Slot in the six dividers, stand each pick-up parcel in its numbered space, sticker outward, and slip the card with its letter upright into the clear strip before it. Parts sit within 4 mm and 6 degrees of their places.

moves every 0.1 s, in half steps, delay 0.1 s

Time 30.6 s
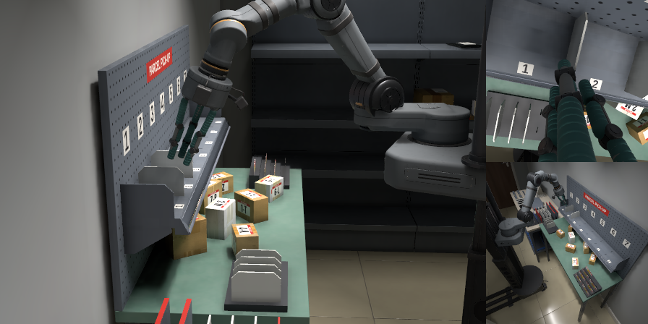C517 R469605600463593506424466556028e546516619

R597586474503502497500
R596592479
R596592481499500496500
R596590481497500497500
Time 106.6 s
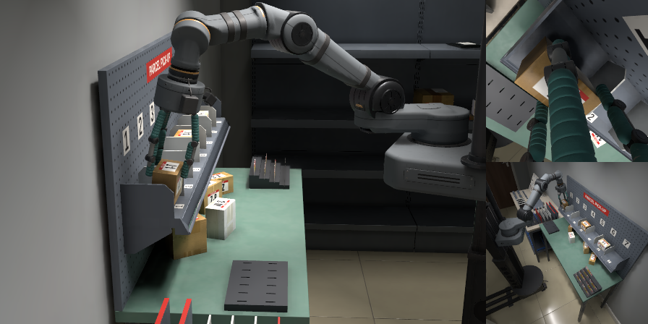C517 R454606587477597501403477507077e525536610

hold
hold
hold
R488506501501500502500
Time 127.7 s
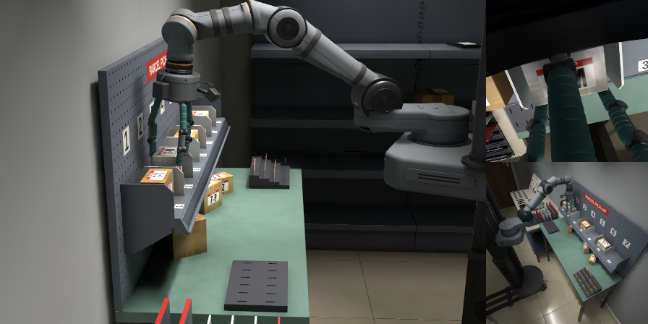C517 R456608622490599501456495590080e522534629

hold
R500500500
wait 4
R500500500500500500511
hold
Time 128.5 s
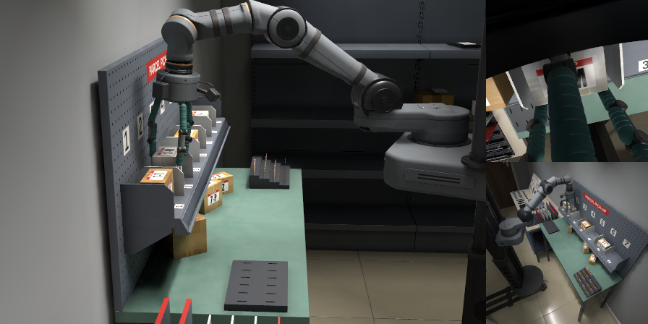C517 R456608622490599501456495590080e522534629

hold
hold
hold
hold
R504472501
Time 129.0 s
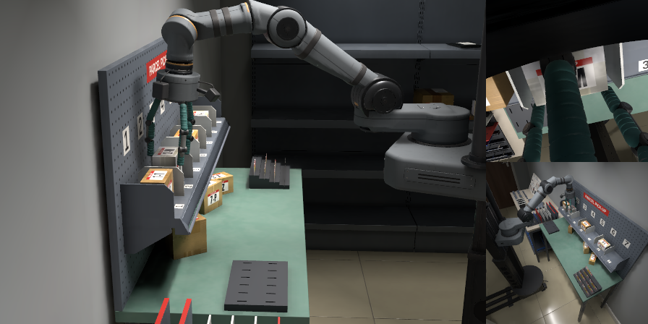C517 R456608622490599501456495590091e522534629

R511446501498504499481
R525446501486516494500
R542466502471532485500
R560482508460546476500
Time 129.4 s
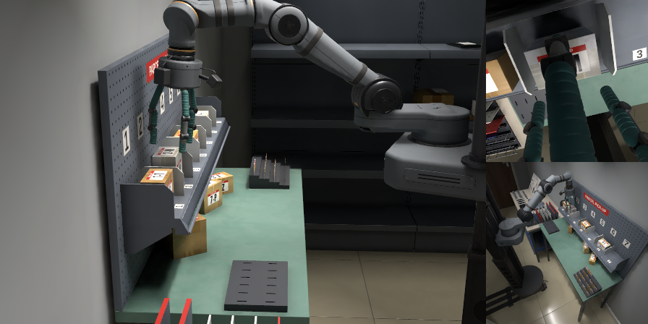C517 R460598621493600494464503593082e524531633

R576496511453556466500
R577514513449558459500
R570534513447558455500
R556554515447558455500
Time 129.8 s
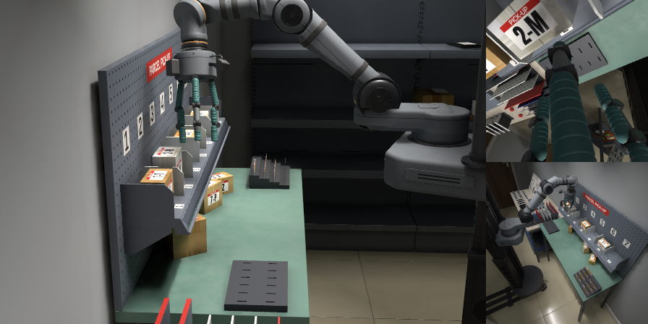C517 R476599624508591460509539591072e527528649

R547564518447560453500
R539568520449560454500
R533570522452560456500
R531570520452562456500
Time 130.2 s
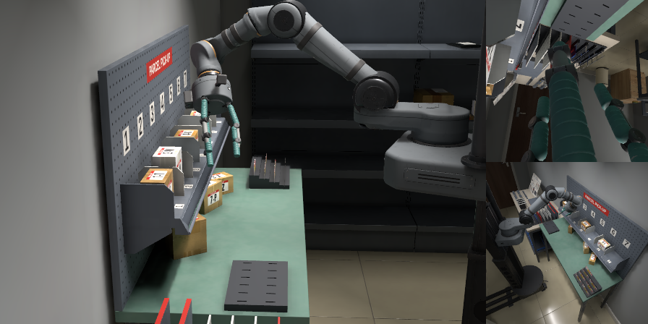C517 R485613627509564424561557555072e525537668

R529570523454562455500
R527570523454562455500
R522570525456562456500
R513568525458562456500
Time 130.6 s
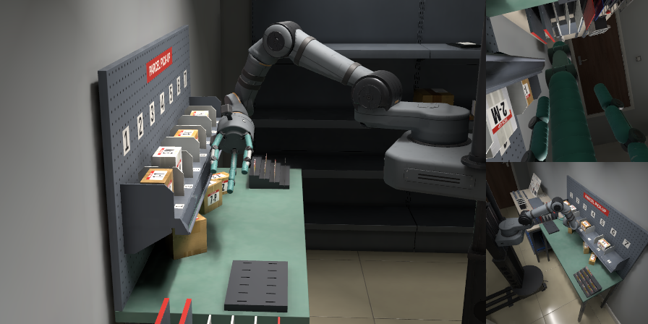C517 R491628632485533407592540499072e525555687

R503566526458562456500
R485560527459564458500
R469556530459564458500
R461554530457562458500
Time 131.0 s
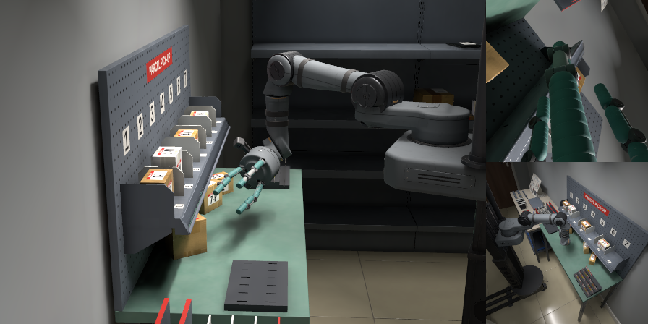C517 R489642638448513416585500447072e530576699

R454548530457562460500
R455538523460556463500
R461526515466544470500
R471516506480528483500
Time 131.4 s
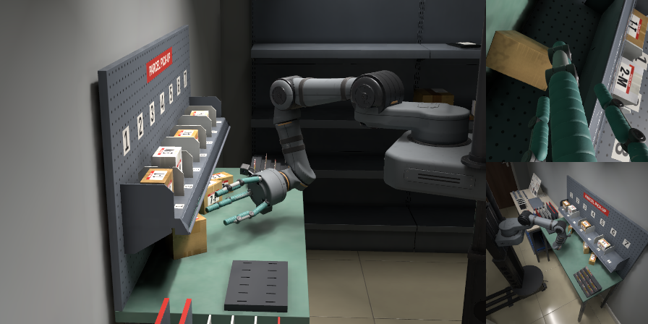C517 R480652644419509442550458424072e529588696

R479506500491512492500
R489500497497504497500
hold
hold
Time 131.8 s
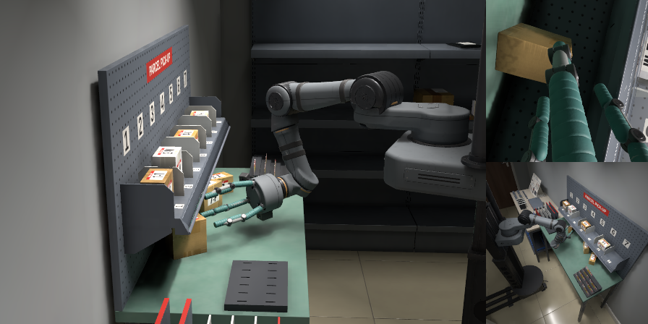C517 R476653645415511449539450423072e527589692

hold
R488504489500502500500
R473508479
R463508473500502500500
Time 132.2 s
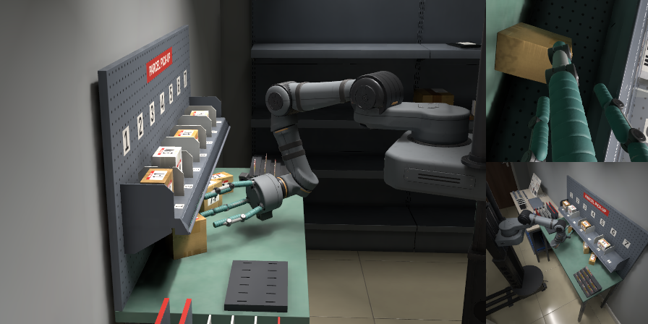C517 R474653643414511450539449423072e525589689

R460508476
R458506477
R460504476
R471502485
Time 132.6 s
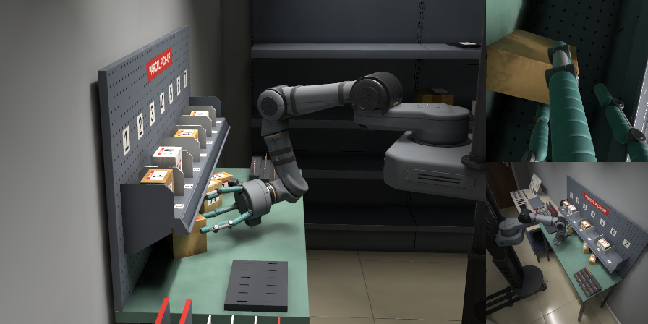C517 R465655638414510450539449423072e520590679

R485502492
hold
R498500501
R498500501500500500482
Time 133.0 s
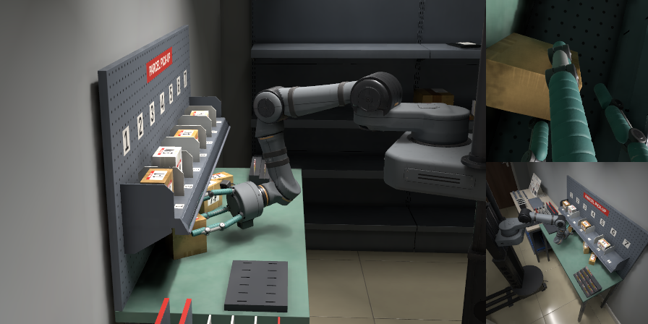C517 R462655636414510450538449423072e518590677

hold
hold
hold
hold
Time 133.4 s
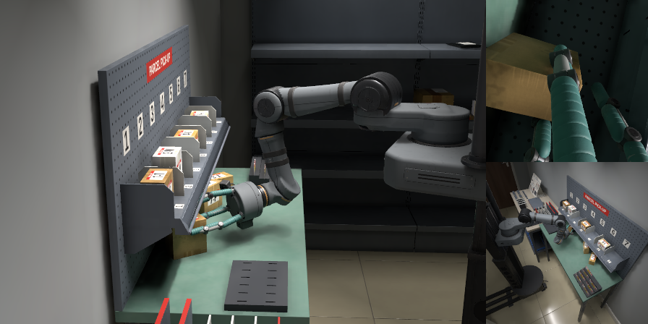C517 R462655636414510450539449423062e518590677

hold
R500500500500500500492
hold
hold
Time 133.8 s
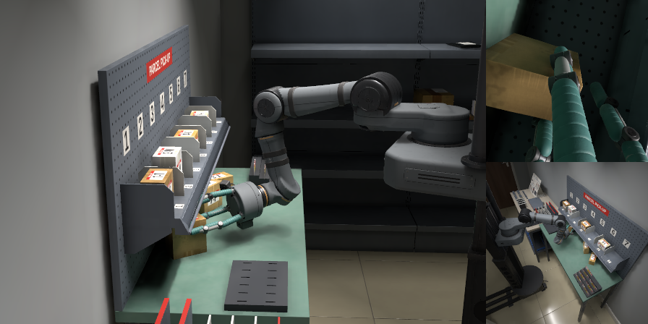C517 R462655636414510450538449423060e518590677

hold
hold
R506494500501498502500
R517490501501494502500
R538486504499486502500
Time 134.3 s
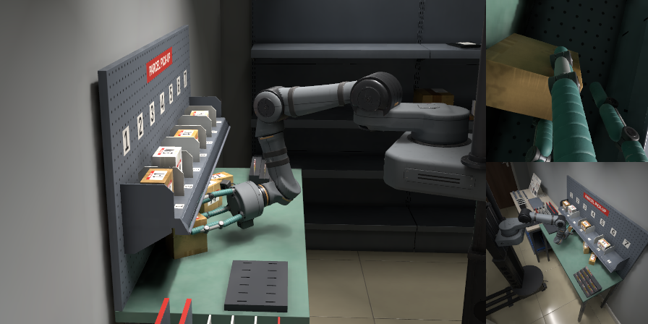C517 R464655636415510449540450423060e519589678

R560486506497476503500
R572482513497470503500
R580482519499464502500
R591490526499454502500
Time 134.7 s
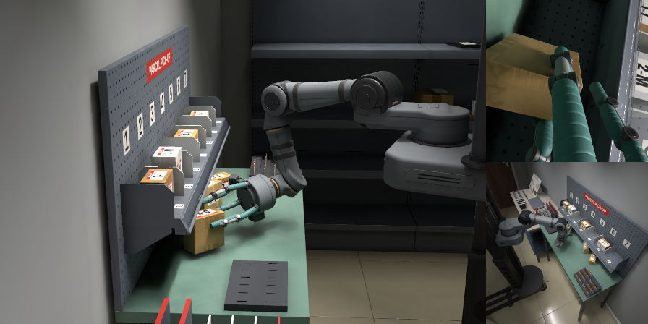C517 R478651638427508432556450434060e527587693

R593502534500450500500
R576516532503460497500
R550522521503474497500
R525520507502488499500
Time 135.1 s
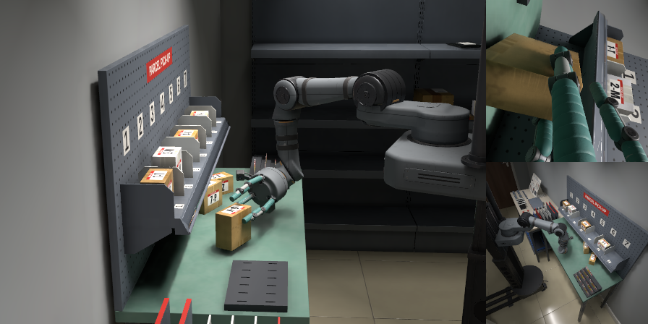C517 R494653645450509414572449453060e534588705

R506516500
hold
hold
hold
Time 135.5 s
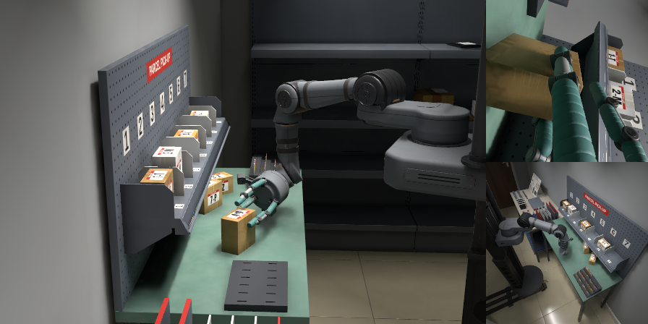C517 R495655645451510413573450454060e535590705

R500500500500500500513
hold
hold
hold
hold
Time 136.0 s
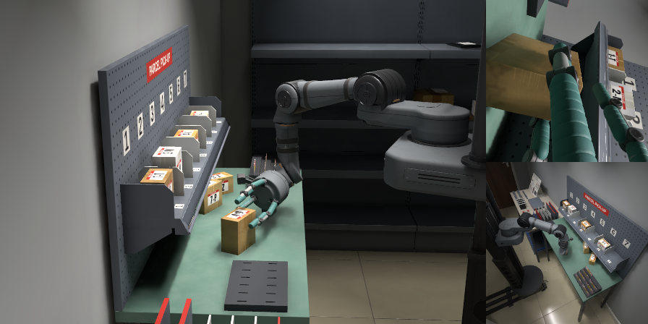C517 R495655645451510413573450454073e535590705

hold
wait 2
R513496525
R529492550500500500508
R534490561502500499500
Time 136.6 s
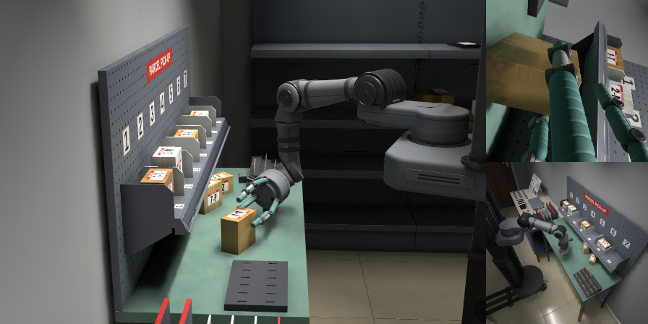C517 R498655650451510413573450453074e538589709

R529488552505498496500
R516480533519496488500
R504470513536496479500
R495460495547496474500
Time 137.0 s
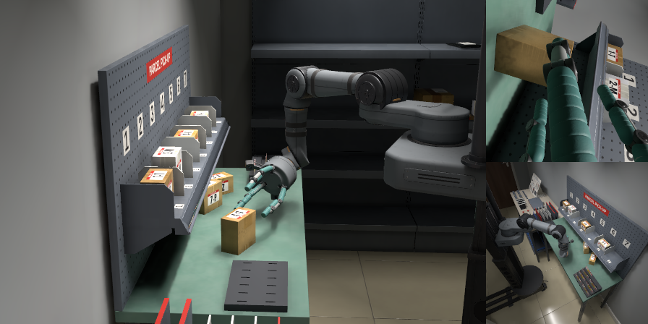C517 R502650658454527415569451447081e541573713

R490456480548498472500
R483468463549500474500
R477484457545500477500
R482496466529500485500
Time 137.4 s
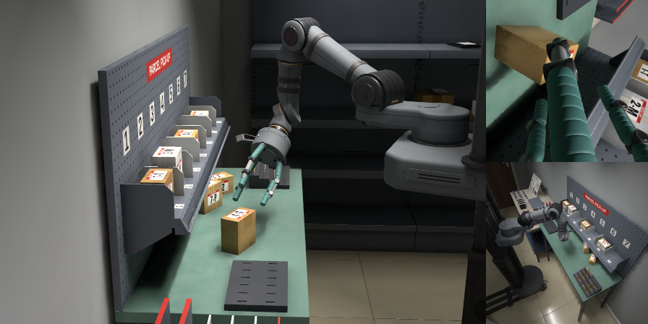C517 R499643651463563432560460431081e537540691

R491504482513500494500
hold
hold
hold
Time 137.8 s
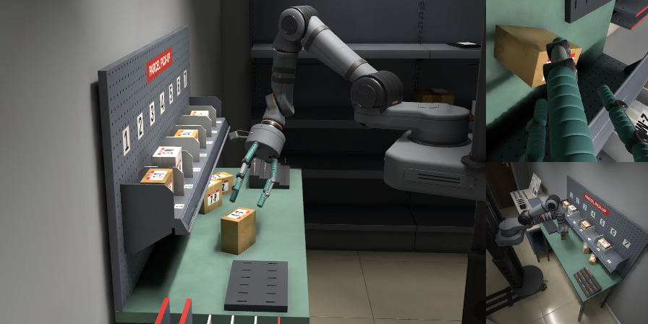C517 R498644649465568436559463428081e536537686

hold
R493514490
R489526482
R485532475
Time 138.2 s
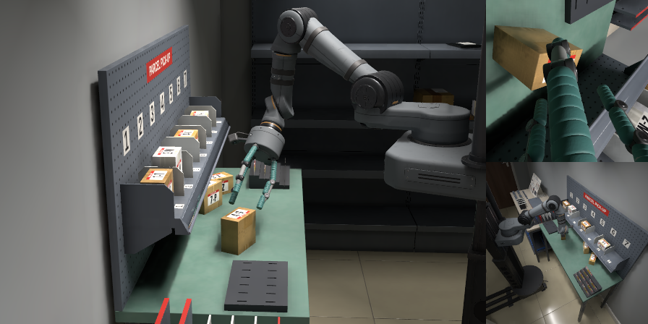C517 R497647647465568435559463429081e533540685

R485532469
R485532469
R484530473
R488522481
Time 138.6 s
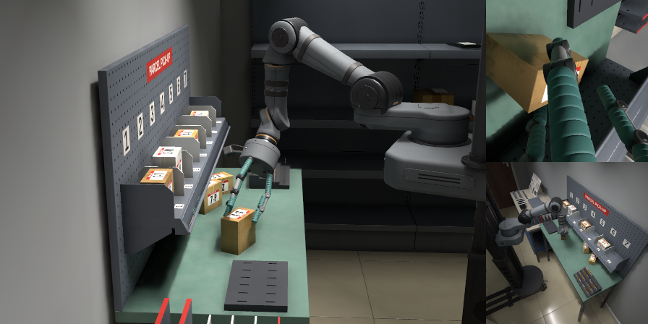C517 R493654640465568435559463429081e527546682

R495512489
hold
hold
hold
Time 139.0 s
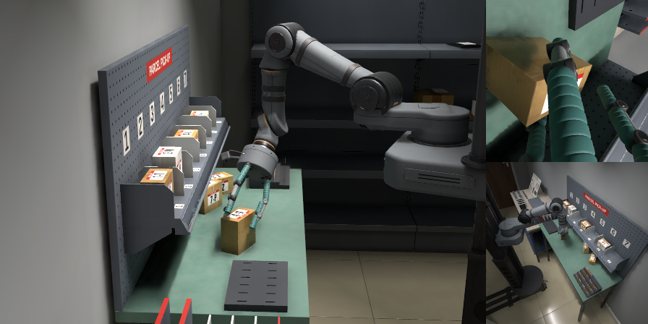C517 R493655639465568436559463428081e526548681

R500500500500500500473
hold
hold
hold
hold
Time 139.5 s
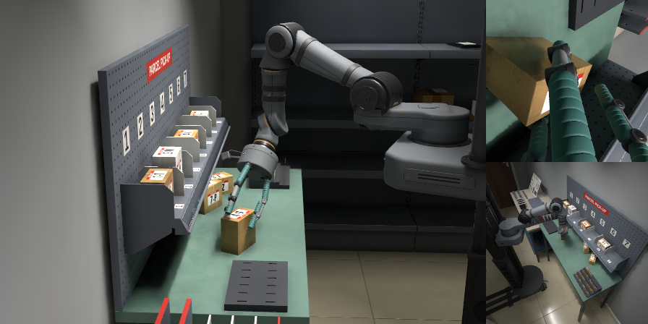C517 R493655639465568436559463428066e526548681

hold
hold
hold
R498498501500500500492
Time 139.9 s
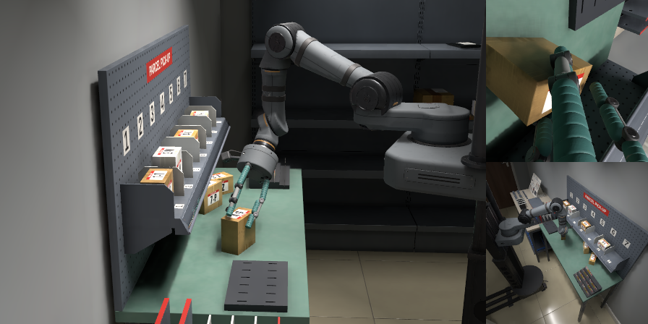C517 R493655639465568436559463428060e526548681

hold
R500500500
hold
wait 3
R500480500
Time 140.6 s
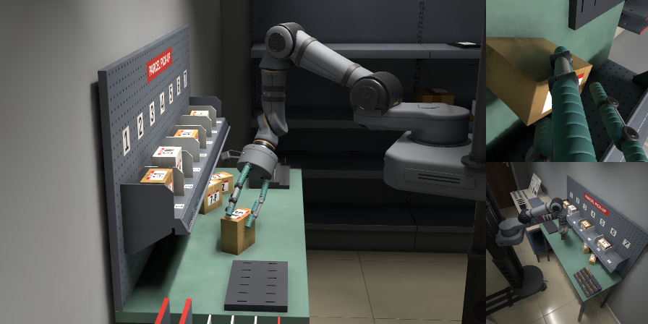C517 R493655639465568436559463428060e526548681

R502462501501494502500
R511462509502474508500
R518468518504454515500
R524470535507438519500
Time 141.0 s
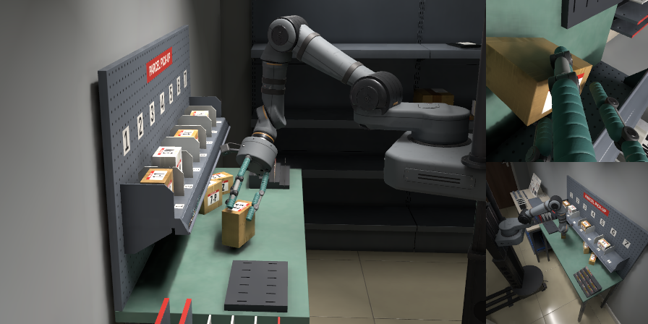C517 R494649640471568432570467437060e529542681

R533470543510428520500
R542468551513420517500
R546466558516416514500
R543464565519416509500
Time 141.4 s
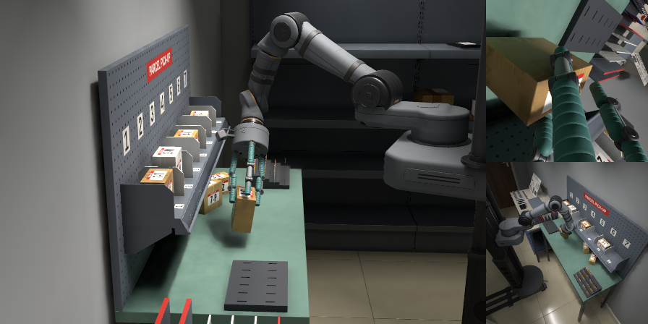C517 R502642650501572431597481483060e529540683

R542464567522414504500
R536464569523412500500
R531462572520412498500
R522458577520412496500
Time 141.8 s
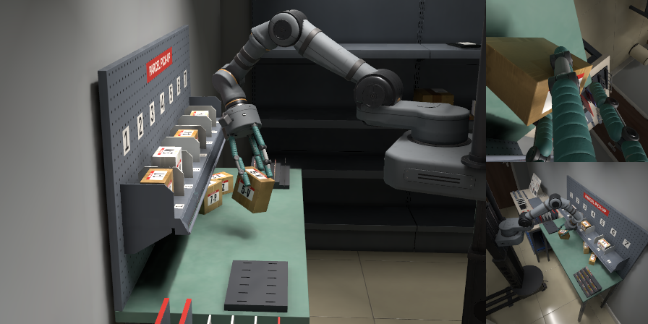C517 R511634666537582457589482542060e527540677

R511456582520412496500
R498450586518410497500
R488446589515410496500
R477442594514412492500
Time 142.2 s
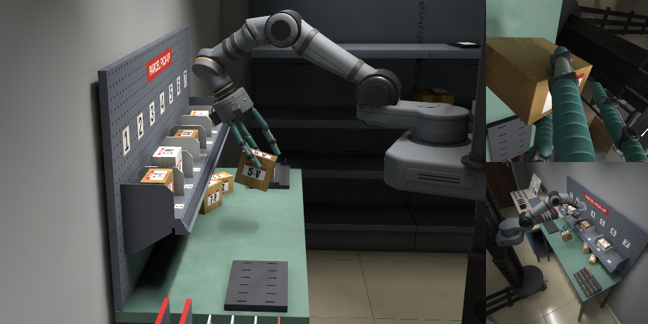C517 R512624684553585500545472585060e525538668

R465436602514410490500
R454434603513412486500
R444432601512412482500
R429438600511414480500
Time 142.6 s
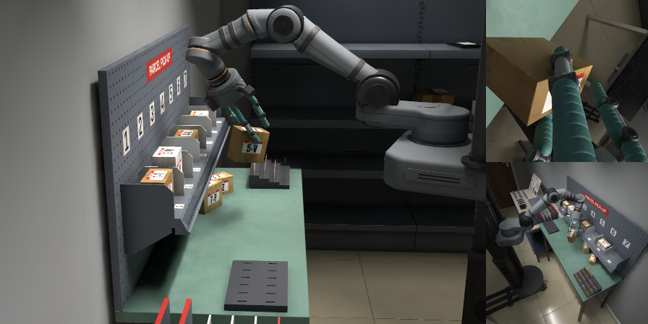C517 R504610707545579542481462591060e526535663

R414448591513418482500
R400466572513426486500
R394482551509436493500
R392496529506446500500
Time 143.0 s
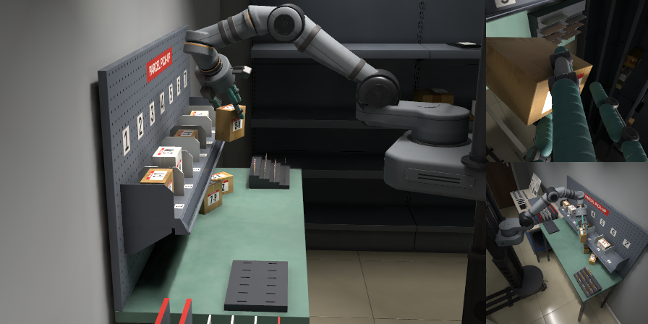C517 R485600725522570568432461562060e525536663

R398502515504456505500
R428506504501472504500
R459506501501486502500
R483506499501494502500
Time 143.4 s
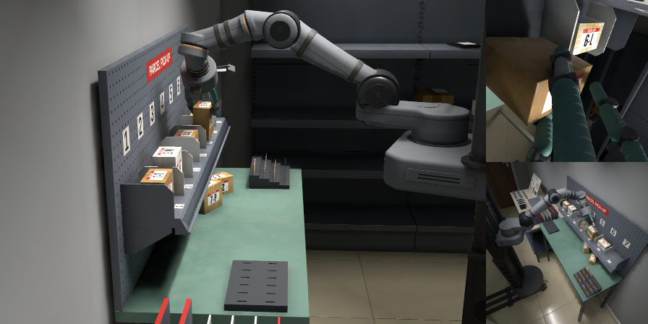C517 R468600728503568573419459541060e522540663

R496502499
hold
hold
R489508499499502502500
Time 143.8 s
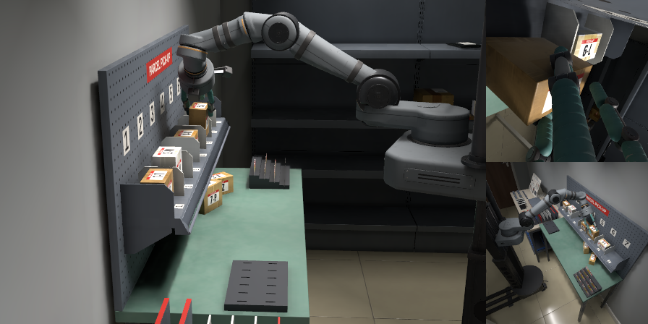C517 R466601729501568573419458540060e522540663

R479516500499504504500
R481520499
R489518499
R496512499501500502500
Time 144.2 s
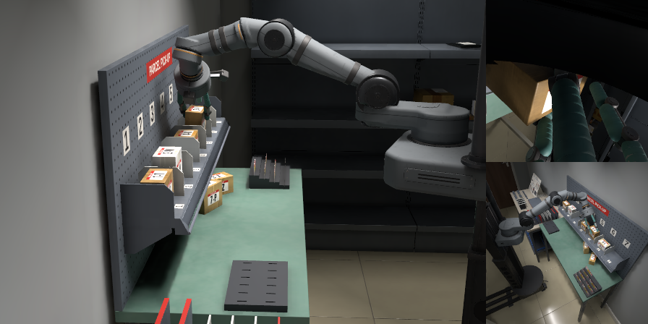C517 R463604728501568573420457542060e519545663

R500508500
hold
hold
R498500501500500500500
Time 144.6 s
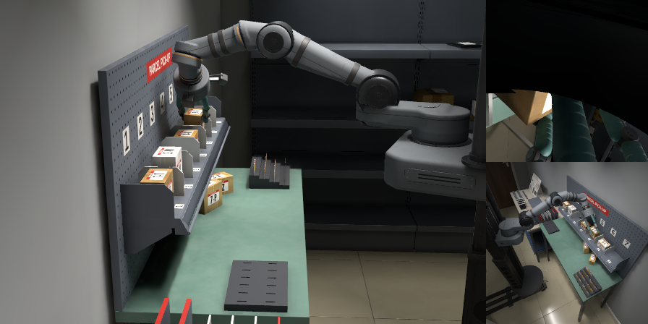C517 R463605729501568573421456542060e519546663

hold
hold
R500500500
hold
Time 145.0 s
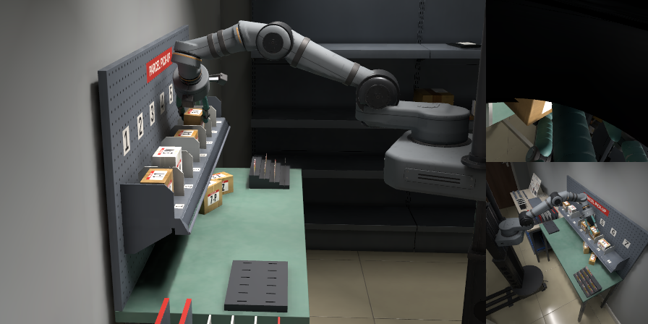C517 R463605729501568573421456542060e519546663

hold
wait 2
R500500500500500500510
R500500500500500500507
hold
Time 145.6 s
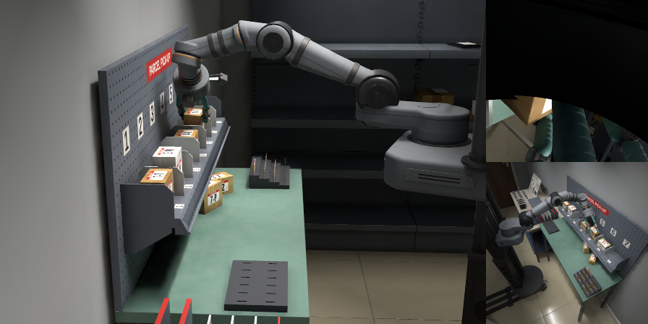C517 R462605729501568573421456542064e519546663

hold
hold
R496504501501500502500
R492508500499500504500
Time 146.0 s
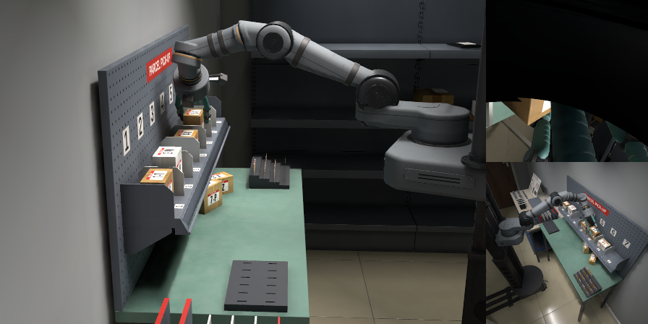C517 R462605729500568573421456542067e519546663

R492508500499500504500
R494504500499500502508
hold
hold
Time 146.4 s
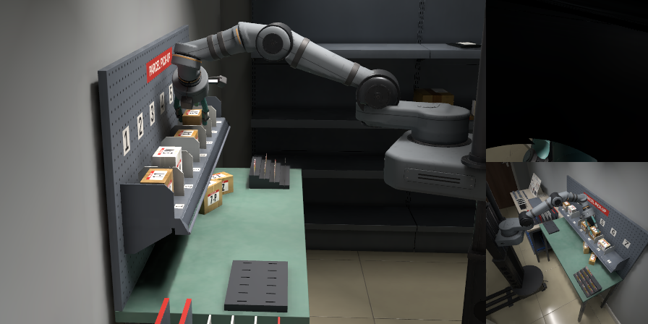C517 R461607729499568573422454542072e518547663

hold
hold
hold
R500480479
R502458458501500502540
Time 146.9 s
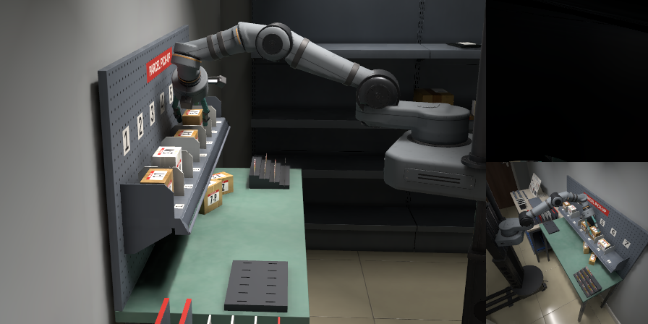C517 R461605727499568573422454542075e519546662

R501450446501500502540
R507456452494504502540
R518470470477512509540
R535484490457520518539
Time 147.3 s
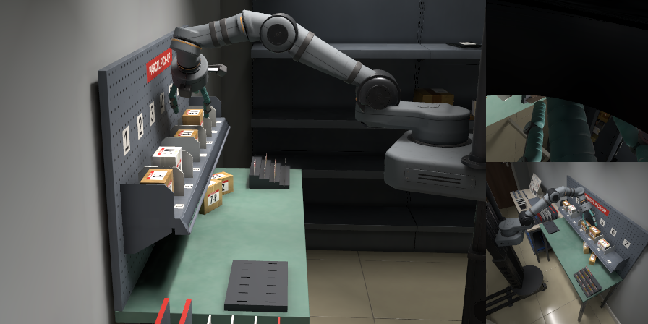C517 R463596717499573568425454548097e522538658

R554496501440528523500
R569504501428532525500
R573512500424534524500
R572520498422536525500
